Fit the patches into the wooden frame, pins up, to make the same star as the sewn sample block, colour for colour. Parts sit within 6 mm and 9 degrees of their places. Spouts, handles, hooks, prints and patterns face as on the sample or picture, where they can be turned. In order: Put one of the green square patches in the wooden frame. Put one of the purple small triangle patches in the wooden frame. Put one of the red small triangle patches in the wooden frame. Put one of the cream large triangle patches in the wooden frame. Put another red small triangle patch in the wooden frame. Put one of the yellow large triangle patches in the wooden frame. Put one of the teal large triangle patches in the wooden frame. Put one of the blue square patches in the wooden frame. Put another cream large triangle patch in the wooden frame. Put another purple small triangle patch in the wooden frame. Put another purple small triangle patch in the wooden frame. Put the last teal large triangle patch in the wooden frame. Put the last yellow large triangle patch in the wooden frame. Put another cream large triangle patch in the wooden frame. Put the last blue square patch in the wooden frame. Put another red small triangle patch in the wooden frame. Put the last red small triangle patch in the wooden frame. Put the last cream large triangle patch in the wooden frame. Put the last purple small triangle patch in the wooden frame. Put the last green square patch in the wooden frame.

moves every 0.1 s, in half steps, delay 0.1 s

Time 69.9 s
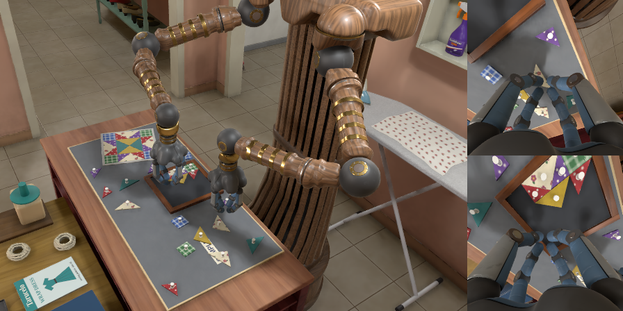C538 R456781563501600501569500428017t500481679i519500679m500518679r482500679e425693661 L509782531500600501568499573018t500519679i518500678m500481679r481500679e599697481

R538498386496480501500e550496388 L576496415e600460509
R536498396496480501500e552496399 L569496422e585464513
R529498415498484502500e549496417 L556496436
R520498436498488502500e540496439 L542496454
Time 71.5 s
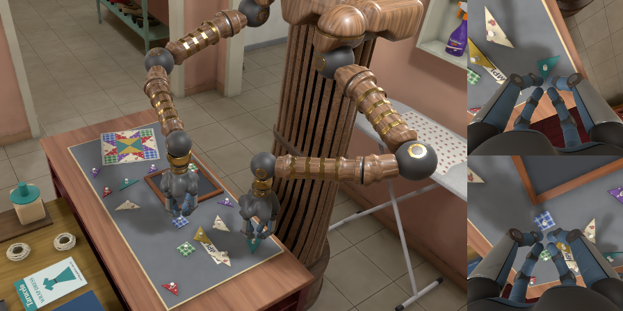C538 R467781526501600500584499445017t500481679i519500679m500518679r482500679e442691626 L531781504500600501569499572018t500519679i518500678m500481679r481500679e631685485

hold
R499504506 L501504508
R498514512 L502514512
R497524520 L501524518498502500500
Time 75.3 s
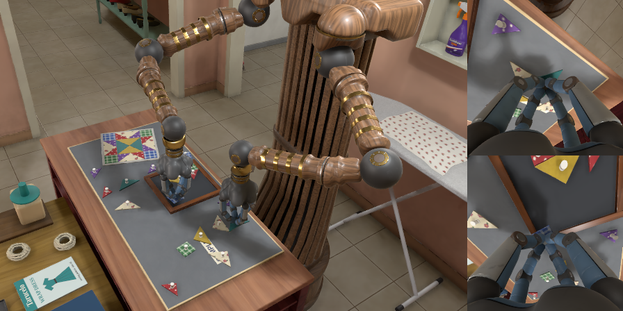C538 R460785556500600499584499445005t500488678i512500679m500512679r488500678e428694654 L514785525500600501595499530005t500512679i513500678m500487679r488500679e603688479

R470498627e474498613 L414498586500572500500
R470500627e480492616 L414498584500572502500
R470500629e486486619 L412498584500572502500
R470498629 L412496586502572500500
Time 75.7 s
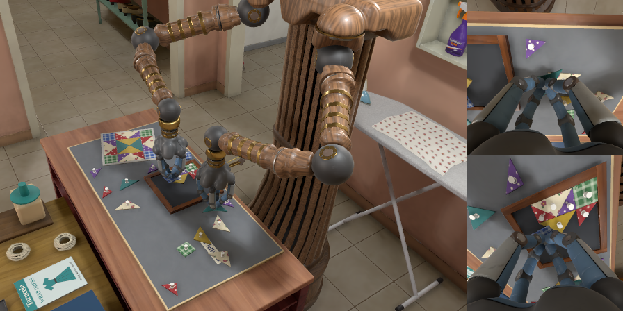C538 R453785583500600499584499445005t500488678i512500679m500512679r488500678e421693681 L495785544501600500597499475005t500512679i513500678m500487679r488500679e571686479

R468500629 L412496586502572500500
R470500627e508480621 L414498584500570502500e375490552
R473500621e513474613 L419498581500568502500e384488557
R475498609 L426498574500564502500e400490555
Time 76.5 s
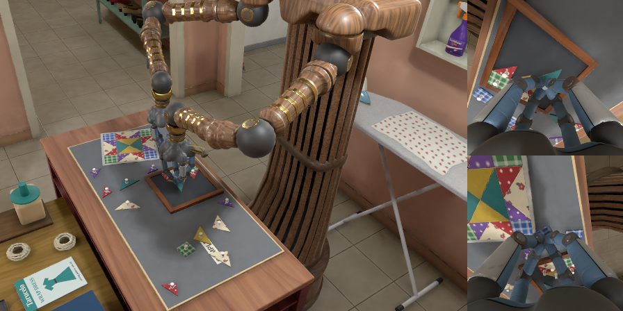C538 R441785631501600499584499445005t500488678i512500679m500512679r488500678e426684730 L461785576501600500536499407005t500512679i513500678m500487679r488500679e524682499

R501498504 L500500502t500491495i487501493m499514492r514500492
Lt500493496i490501494m499511494r511500494
hold
hold
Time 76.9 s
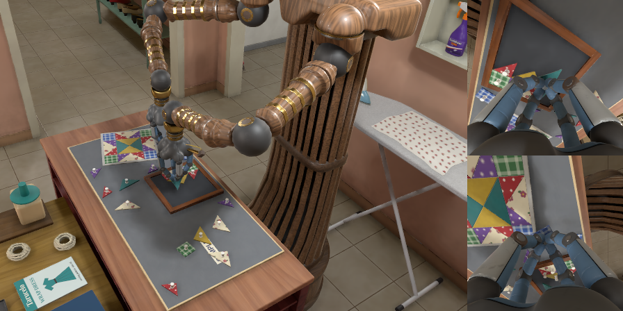C538 R441785633501600500584499445005t500488678i512500679m500512679r488500678e427684732 L459785577501600499532499405005t500512679i513500678m500487679r488500679e522682501

hold
L504498499
R505500495 L507498497
R507500495
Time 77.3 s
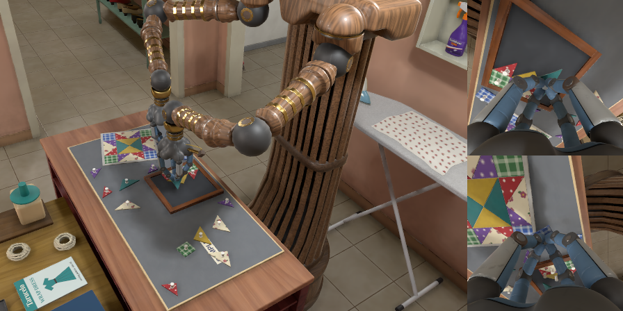C538 R441785633501600500584499445005t500488678i512500679m500512679r488500678e427684732 L459785577500600499532499405006t500512679i513500678m500487679r488500679e522682501

hold
hold
L502508498500502500500
L502516498
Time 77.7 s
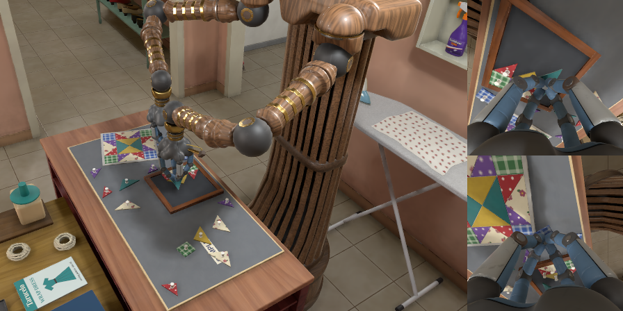C538 R441785633501600500584499445005t500488678i512500679m500512679r488500678e427684732 L460785577500600499532499405006t500512679i513500678m500487679r488500679e522682500

L504524499
L504528499
L503524496
L502518498
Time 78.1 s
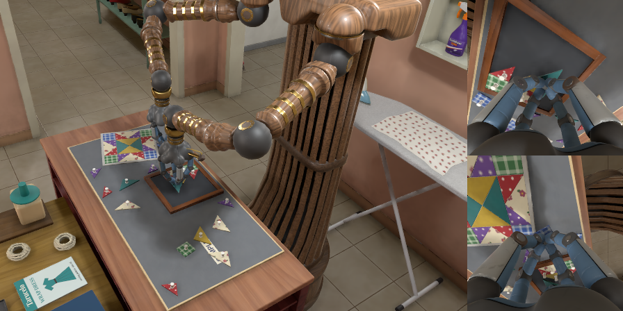C538 R441785633501600500584499445005t500488678i512500679m500512679r488500678e427684732 L460790576501600500531499405006t500512679i513500678m500487679r488500679e523686501

L504512501
L504508501
L502504500
L502500502
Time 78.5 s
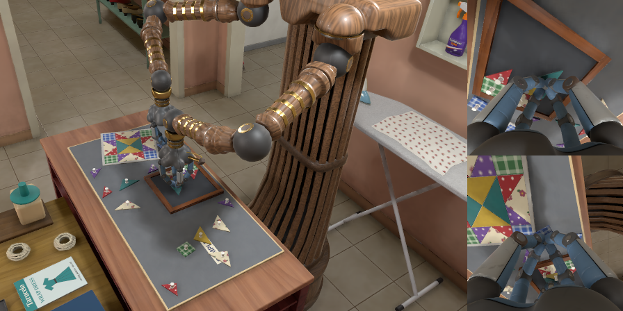C538 R441785633501600500584499445005t500488678i512500679m500512679r488500678e427684732 L460793576501600499531499405006t500512679i513500678m500487679r488500679e523688501

L504498503e495498503
L504500503e496494501
Le495500503
hold
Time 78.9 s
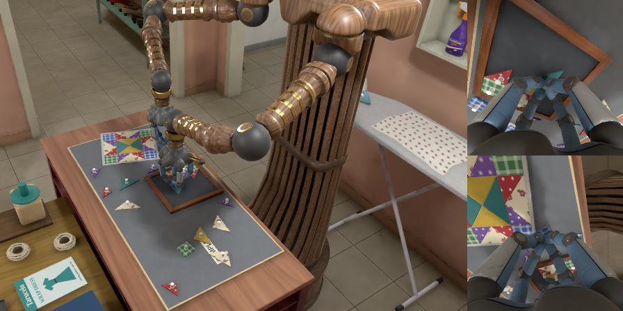C538 R441785633501600500584499445005t500488678i512500679m500512679r488500678e427684732 L460794577500600499531499405006t500512679i513500678m500487679r488500679e522687502

Li490500494
hold
Lt500494497i492500496m500508496r509500495
Lt500498499i497500499m500503499r503500499
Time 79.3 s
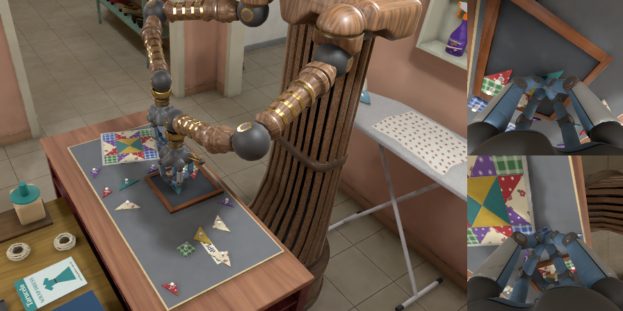C538 R441785633501600500584499445005t500488678i512500679m500512679r488500678e427684732 L460794577501600499531499405006t500512679i513500678m500487679r488500679e522687502

Lt500501500i501500500m500499500r499500500
Lt500501500i501500500m500499500r499500500
Lt500502499i502500499m500498499r498500499
Lt500502500i502500500m500498500r498500500
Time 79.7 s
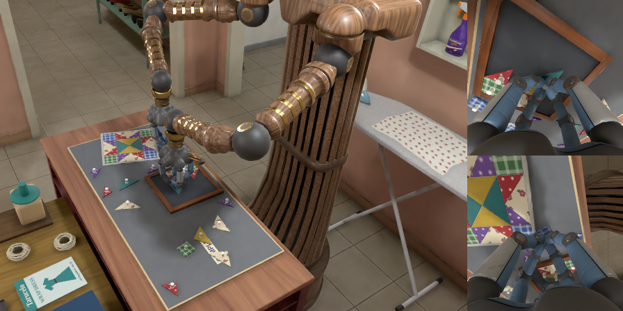C538 R441785633501600500584499445005t500488678i512500679m500512679r488500678e427684732 L460793577500600499531499405009t500514679i514500679m500486679r486500680e522687502

Lt500504500i504500500m500496500r496500500
Ri484500490m501483490 Li503500500r496500500
Li501500500
hold
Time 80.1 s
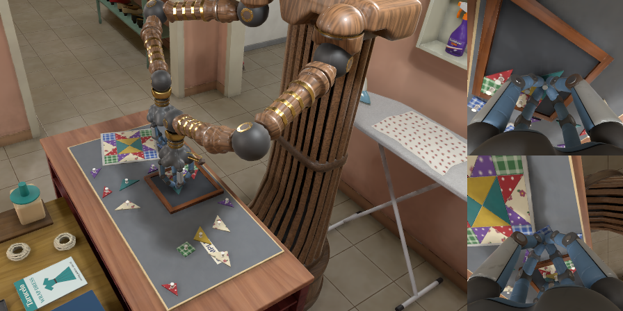C538 R441785633501600500584499445005t500488678i512500679m500512679r488500678e427684732 L460794577501600499531499405015t500517679i517500678m500483679r483500679e522687502

L502496500i500500501
L502488500
L504478499i501500500
R502498498 L504464499
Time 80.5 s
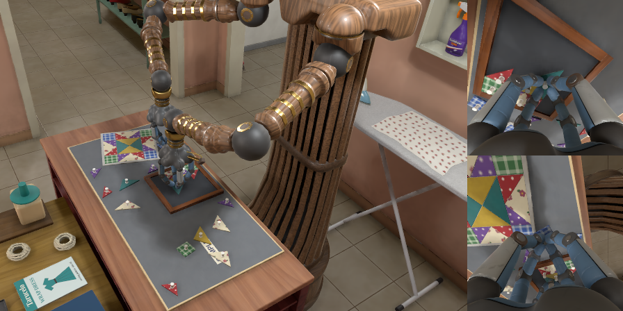C538 R441785633501600500584499445005t500488678i512500679m500512679r488500678e427684732 L460793577500600499531499405017t500518679i518500679m500482679r481500679e522687502

R503498496 L505454497
R502498486500502502500 L512460486
R502498474 L522472473e521478479
R503498452500504500500 L540484453e542478466
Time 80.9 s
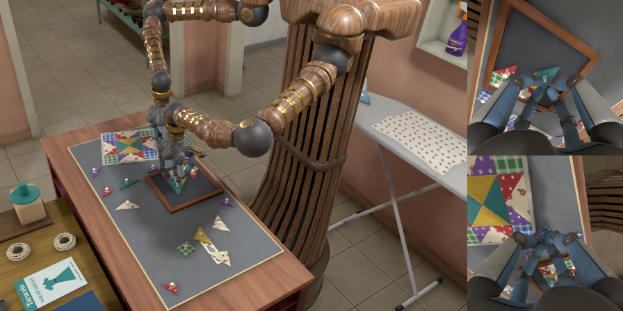C538 R441785632500600500583500445005t500488678i512500679m500512679r488500678e426684730 L461785576500600499531499405017t500518679i518500678m500482679r481500679e524683499

R502498432500506500500 L554492436500502500500e564484455
R503498417502508500500 L567496421502504500500e581484450
R502498411502508500500 L572496414e591476447
R502498409500508500500 L574494412500504498500
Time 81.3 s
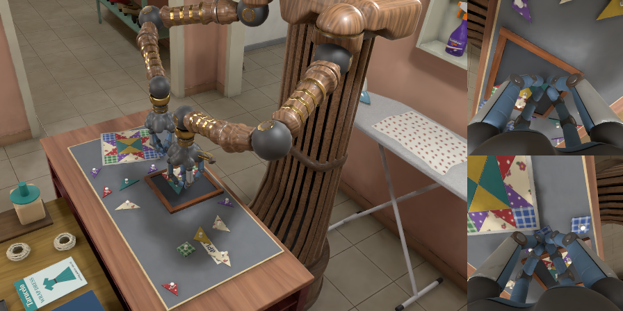C538 R441785618501600500581500441005t500488678i512500679m500512679r488500678e423687717 L471782563500600500530500404017t500518679i518500679m500482679r481500679e537678490

R502498411498508502500 L574496414
R501498413498508502500 L572494416498502500500
R501498417498508502500e497508417 L569494420498502500500e593472472
R500498431 L559496432500502498500e576470479
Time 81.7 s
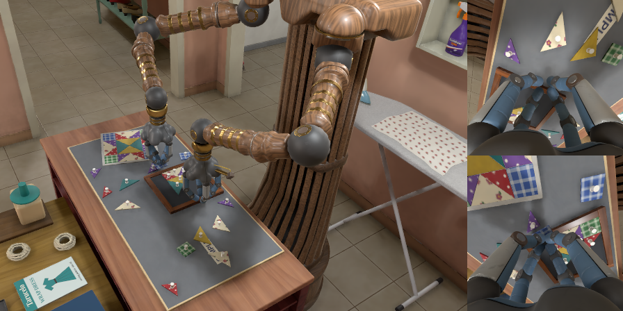C538 R441785598501600500577500436005t500488678i512500679m500512679r488500678e421691698 L487781543500600500527500404017t500518679i519500679m500482679r481500679e560672480

R500498447500504500500 L544496448500502498500
R501500470 L527498472
R500500488498502502500 L512498488
hold
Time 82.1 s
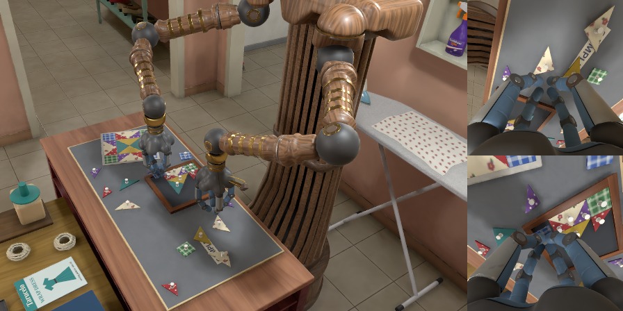C538 R441785586501600501575500434005t500488678i512500679m500512679r488500678e421692685 L497781531500600500526500403017t500518679i519500679m500482679r481500679e574668476

R502498502
R502498502
hold
hold
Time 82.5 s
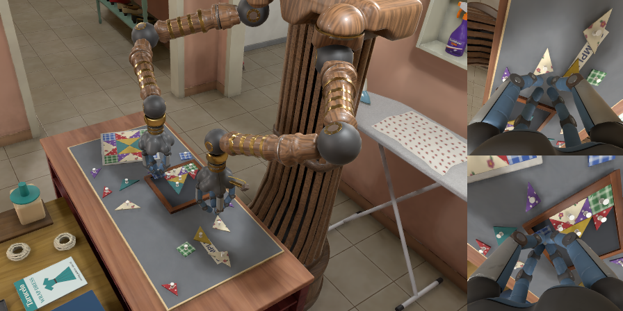C538 R441785585500600500575500433005t500488678i512500679m500512679r488500678e421692685 L497781531501600500526500403017t500518679i519500679m500482679r481500679e575667476

hold
R501498504 L499498504
R499498506
L499498504
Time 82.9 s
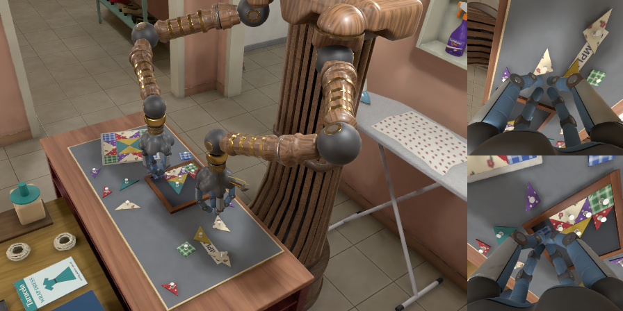C538 R441785585500600500575500433005t500488678i512500679m500512679r488500678e421692685 L497781531501600500526500403017t500518679i519500679m500482679r481500679e575667476

hold
hold
hold
R502508502i483500490r514500492 L506506501
R502516502 L510514498
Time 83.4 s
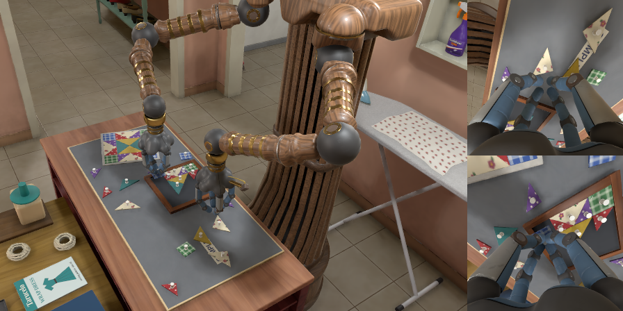C538 R441785585500600500575500433005t500488678i512500679m500512679r488500678e421692685 L497781531501600500526500403017t500518679i519500679m500482679r481500679e574667476

R502524502 L515522494
R500526502 L519530493
R502524502 L517538493
R501518504 L511538496
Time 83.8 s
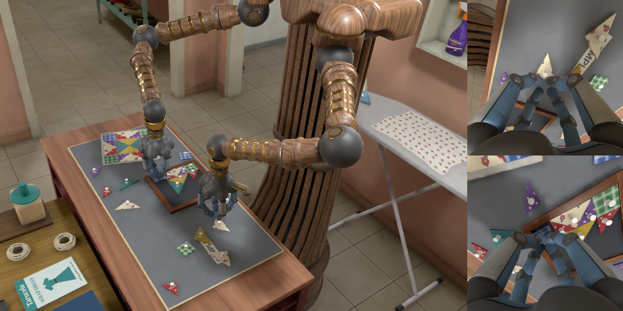C538 R440790585500600500575500433005t500488678i512500679m500512679r488500678e422695685 L500786529501600500526500403017t500518679i519500679m500482679r481500679e577670476

R501512504 L506534499
R499508504 L504526503
R499504504 L501518504
R501500506 L500510502
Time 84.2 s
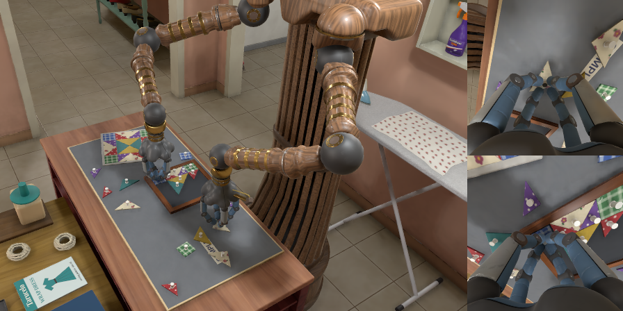C538 R441793586500600500575500433005t500488678i512500679m500512679r488500678e422697685 L502794529501600500526500403017t500518679i519500679m500482679r481500679e578676477

R501500506
R501500506
L502498502
hold
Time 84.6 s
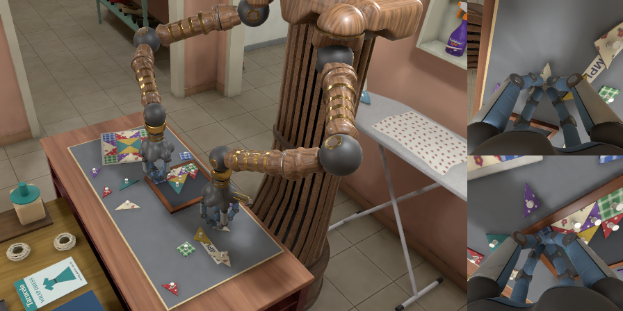C538 R440793586500600500575500433005t500488678i512500679m500512679r488500678e422697686 L501795529501600500526500403017t500518679i519500679m500482679r481500679e578677477

hold
Rt500508496i487500493m501487493r511500494 Lt500497500i498500500m500503500r503500500
Rt500503499i496500498m500495498r504500498 Lt500495500i496500500m500505500r505500500
Rt500499500i501500500m500501500r499500500 Lt500495500i496500500m500505500
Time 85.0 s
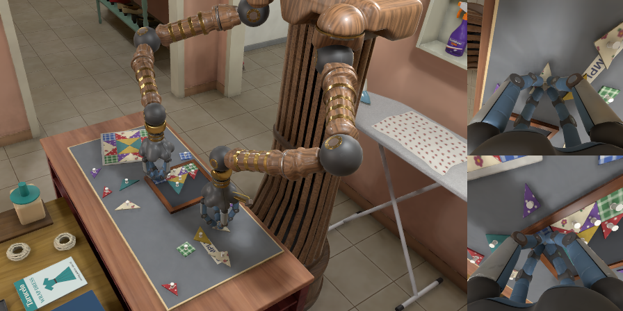C538 R441793586500600500575500433005t500488678i512500679m500512679r487500678e422697686 L502795529501600500526500403016t500518679i518500679m500482679r482500679e578677477

Rt500499500i501500500m500501500r499500500 Lt500495500i495500500m500506500r506500500
Rt500498499i502500499m500502499r498500499 Lt500495500i495500500m500506500r506500500
Rt500498499i502500499m500502499r498500499 Lt500500499i495500500m500501499r504500499
Rt500496500i504500500m500504500r496500500 Lt500496497i496500497m500506496r505500496
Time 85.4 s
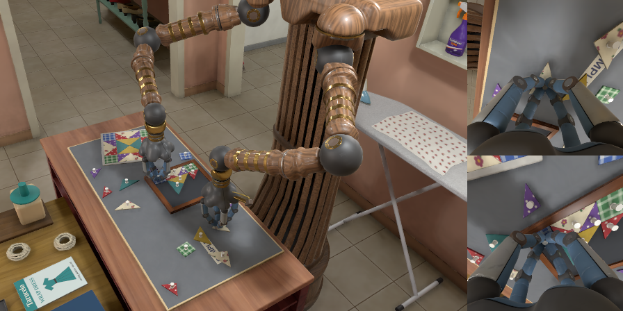C538 R440793586500600500575500433009t500486679i514500679m500514679r486500679e422697686 L501795529501600500526500403007t500513680i514500679m500486680r486500680e578677477

Rt500497500i503500500r497500500 Lt500491494i490500493m500512492r511499492
Rm500503500 Lt500487493i485500490m500518490r517499490
Ri501500500r499500501 Li484500490m500518489r517500490
R502496502 L502496502i485500491m500518490
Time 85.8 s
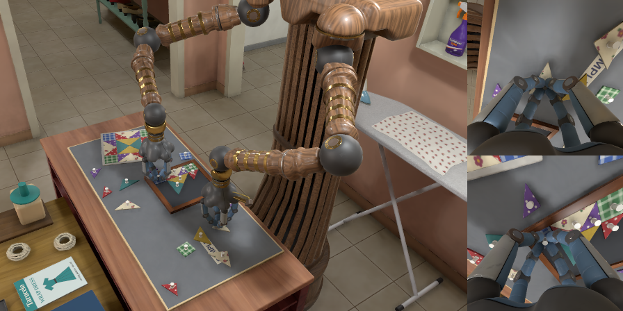C538 R440794586500600500575500433016t500482678i517500678m500518679r482500678e422697686 L501795529501600500526500403006t500512679i513500678m500487679r488500679e578677477

R502488502 L502488502
R500478502 L500478502e492482499
R500464502 L499464504
R497456504e492474501 L501454508
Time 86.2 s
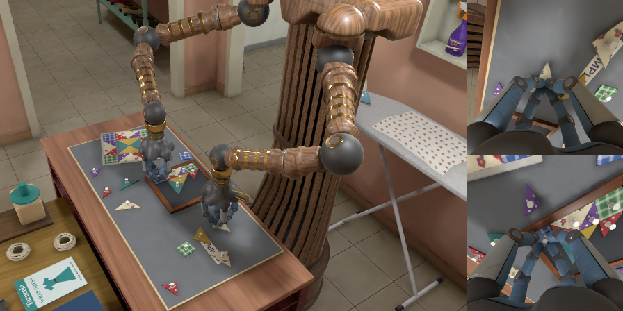C538 R440791586500600500575500433017t500482678i518500679m500518679r482500679e422696686 L501793528501600500526500403005t500512679i513500678m500487679r488501679e578675476

R483460505500504500500e491472503 L497460520
R465470505500508500500 L491472535
R434484506500514498500 L480488564500498500500
R406494508500522498500 L472496589
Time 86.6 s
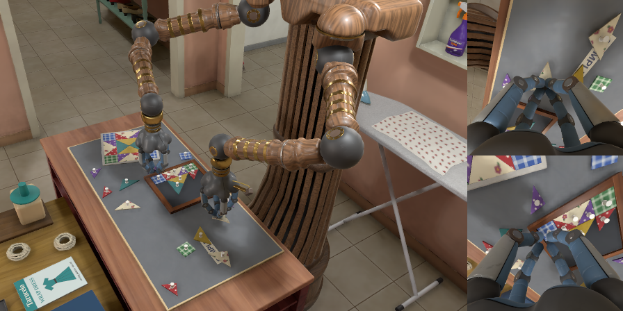C538 R437783587500600500573500431017t500482678i518500679m500518679r482500679e420691688 L500785532500600500526500403005t500512679i513500678m500487679r488501679e576670476

R387496511500526500500 L465498608500498500500e405532524
R377496511500528502500 L464498618500496500500
R373494511500528502500e499492496 L463500622
R375494511498528502500e498492488 L463500620500498500500
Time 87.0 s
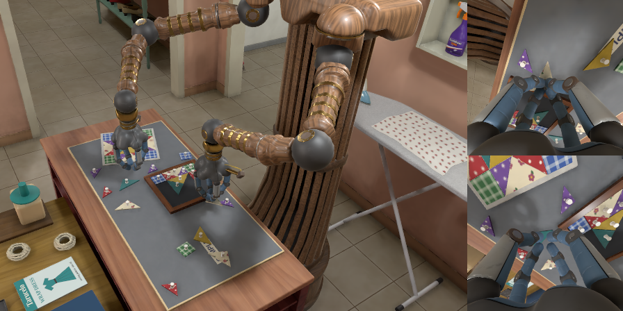C538 R413782588501600500558500419017t500482678i518500679m500518679r482500679e420690690 L493785554501600500528500404005t500512679i513500678m500487679r488501679e557677481

R377492509500528502500e499494478 L466498616500498500500
R383494508500526502500e501498468 L469498611
R404496507500522502500e502500464 L473500595502498500500
R426496505500516502500e503500466 L479498572
